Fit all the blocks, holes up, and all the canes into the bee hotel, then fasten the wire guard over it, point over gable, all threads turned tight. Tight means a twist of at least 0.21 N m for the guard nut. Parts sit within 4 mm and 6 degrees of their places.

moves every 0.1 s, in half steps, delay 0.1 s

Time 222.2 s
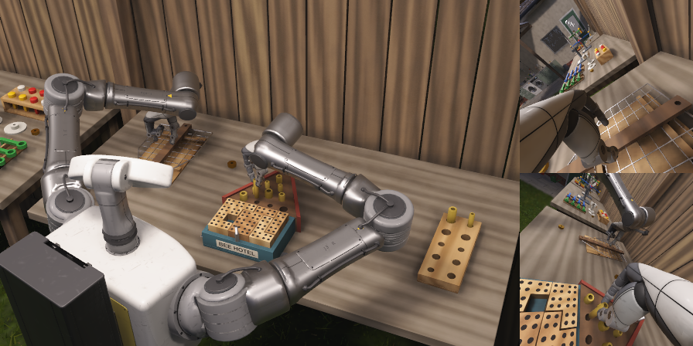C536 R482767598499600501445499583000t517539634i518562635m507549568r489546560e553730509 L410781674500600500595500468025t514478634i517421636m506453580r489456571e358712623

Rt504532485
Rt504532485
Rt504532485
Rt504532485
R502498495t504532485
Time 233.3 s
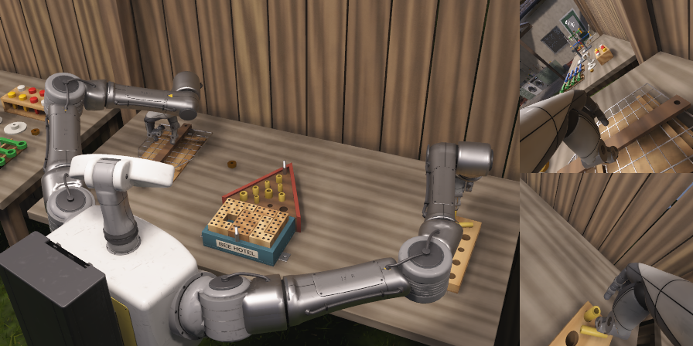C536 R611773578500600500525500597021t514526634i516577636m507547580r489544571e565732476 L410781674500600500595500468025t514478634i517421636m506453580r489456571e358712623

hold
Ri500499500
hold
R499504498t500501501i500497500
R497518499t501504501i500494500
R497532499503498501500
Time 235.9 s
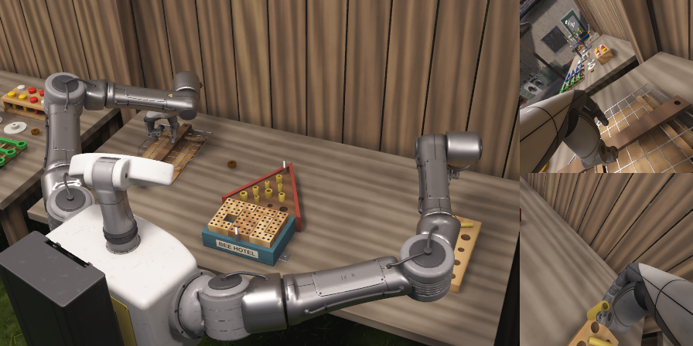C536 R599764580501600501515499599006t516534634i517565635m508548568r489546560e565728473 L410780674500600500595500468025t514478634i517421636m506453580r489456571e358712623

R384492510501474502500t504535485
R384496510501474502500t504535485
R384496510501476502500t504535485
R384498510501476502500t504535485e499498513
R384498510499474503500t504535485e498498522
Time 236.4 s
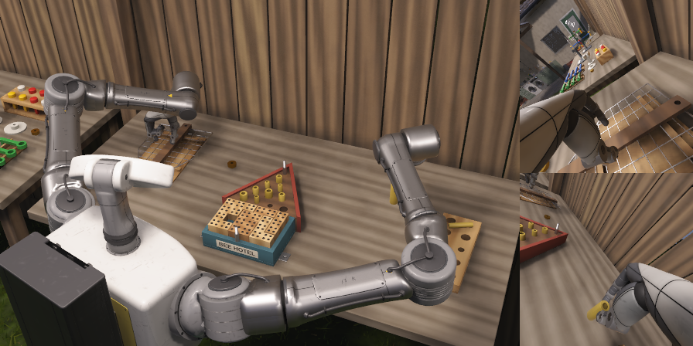C536 R567762583501600501491499600007t516534634i517565635m507549568r489546560e566727470 L410781674500600500595500468025t514478634i517421636m506453580r489456571e358712623

R384498510499474503500t504535485e497502527
R384496510501476502500t504535485e496500529
R384498510501476502500t504535485
R386496509501474502500t504535485
R384496510501474502500t504535485
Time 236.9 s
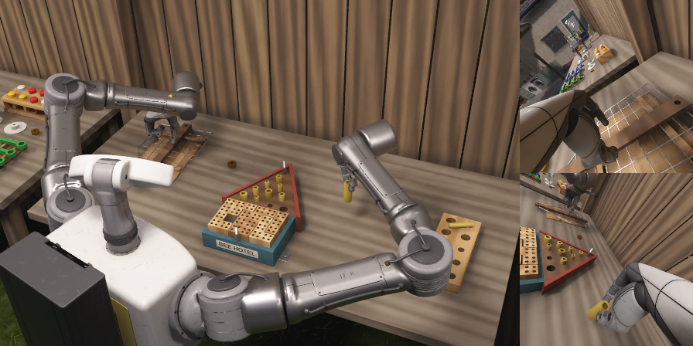C536 R540761585500600501472499596007t516534634i517565635m507549568r489546560e565727475 L410781674500600500595500468025t514478634i517421636m506453580r489456571e358712623

R387496511501476502500t504535485
R387500511501476502500t504535485
R392508509501476502500t504535485
R400520506501478502500t504535485e486512552
R427530504501484502500t503535485e489512538
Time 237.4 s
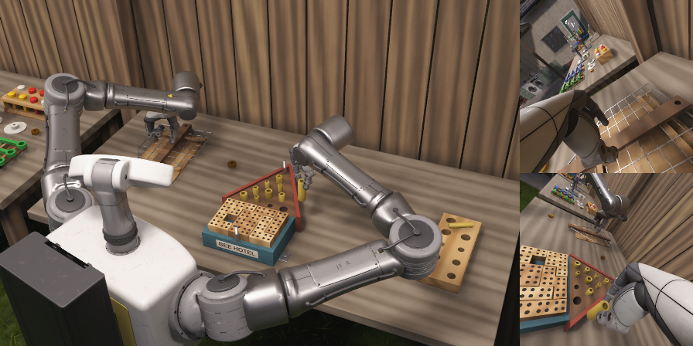C536 R511762588499600502451498587007t516534634i517565635m507549568r489546560e562728488 L410781674500600500595500468025t514478634i517421636m506453580r489456571e358712623

R460532502501490502500t503535485e494522524
R485524499t503535485e498522511
R497510497t503535485e500512504
Rt503535485
Rt503535485
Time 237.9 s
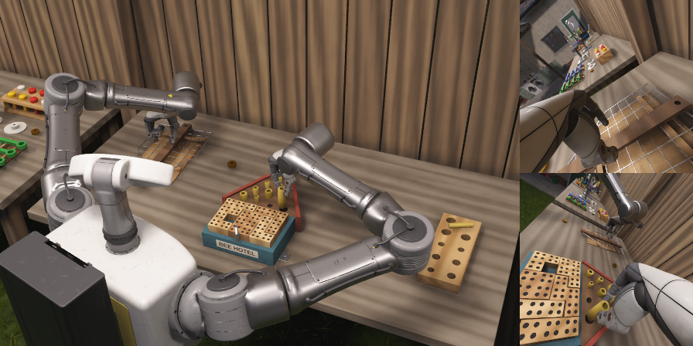C536 R500768589498600501444498583007t516534634i517565635m507549568r489546560e561731494 L410781674500600500595500468025t514478634i517421636m506453580r489456571e358712623

Rt503535485
Rt503535485
R503498497t503535485
R505498496t503535485
Rt503535485
Rt503535485
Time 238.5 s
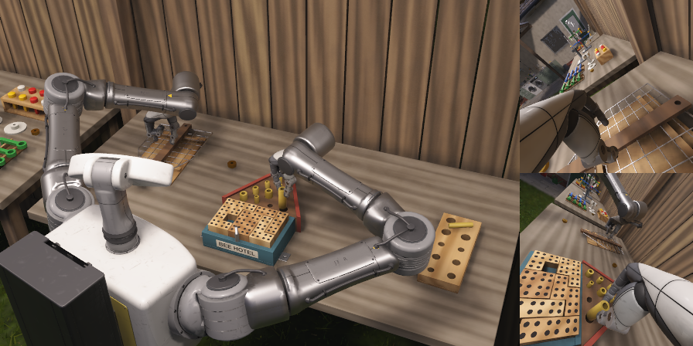C536 R501768589498600502444498583007t516534634i517565635m507549568r489546560e561731493 L410781674500600500595500468025t514478634i517421636m506453580r489456571e358712623

Rt503535485
Rt503535485
R499500498499500498500t503535484
R500506500497500497500t503535484
R501512502494500496500t503535485
R501516502t503535485
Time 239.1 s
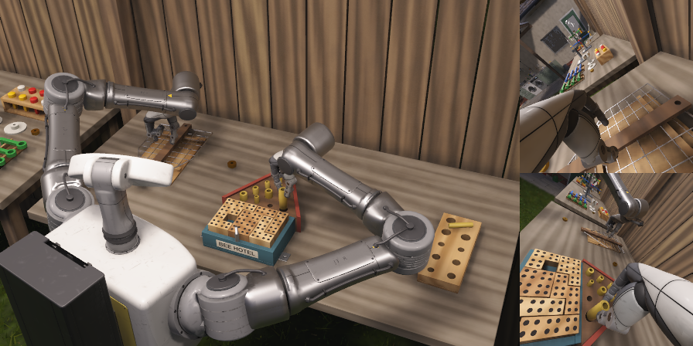C536 R501769590500600500444500583006t516535634i517566635m507549568r489546560e561731494 L410781674500600500595500468025t514478634i517421636m506453580r489456571e358712623

R500516500t503535485
Rt503535484
Rt503535484
Rt503535485
Rt503535485
R499506496t503535485
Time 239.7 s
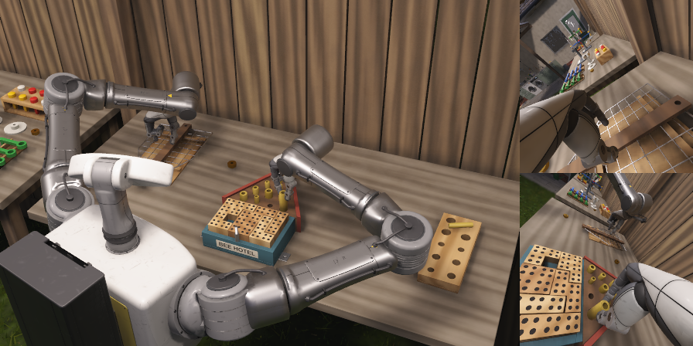C536 R501772590500600499444501583006t516535634i517566635m507549568r489546560e560732495 L410781674500600500595500468025t514478634i517421636m506453580r489456571e358712623

R499526496t503535484i507466483
R501544497t501524492i504477491
R501544497t500506499i501494499
R501532497t500499500i500501500
R499514496
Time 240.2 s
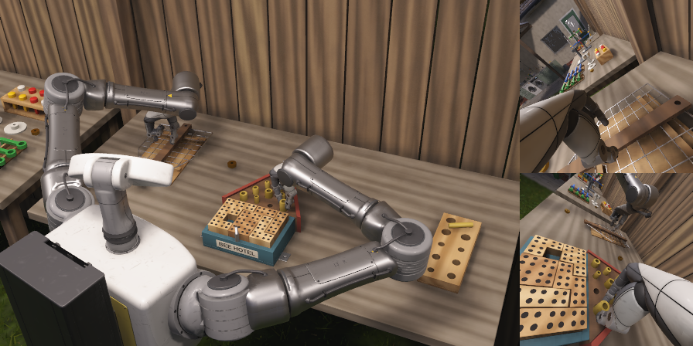C536 R501780590500600498444501583008t516533635i517567636m507549568r489546560e560737495 L410781674500600500595500468025t514478634i517421636m506453580r489456571e358712623

Rt500500499i500500499
Rt500500499i500500499
R501496497t500497500i500503500
R501486497t499493500i500507500m500499505r500498504
R501472497i500507500m500499504r500497507
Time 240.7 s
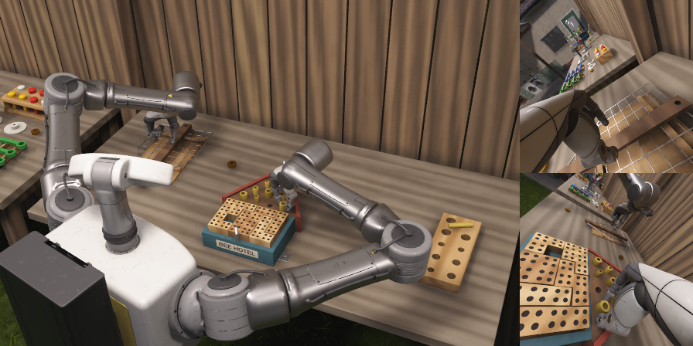C536 R501781590500600499444501583012t515531634i517570635m507548568r489546560e560738495 L410781674500600500595500468025t514478634i517421636m506453580r489456571e358712623

R501454497t499497500i499504500m500499508r500498508
R499444498m500499506r500499506
R499444498t500501500m500500506r500500504
R499456498i500499500m500500502
R499476498m500500503
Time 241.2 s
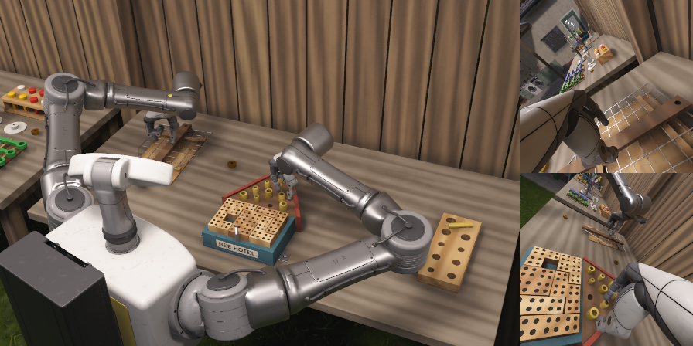C536 R501769590501600499444501583019t515526634i516576635m507547578r489543570e560732495 L410781674500600500595500468025t514478634i517421636m506453580r489456571e358712623

Rm500500502
R501498497
Rm500501501r500500501
Ri500500501
Rt499495501i500507501
Rt497483502i499520502
Rt495472501i500526500
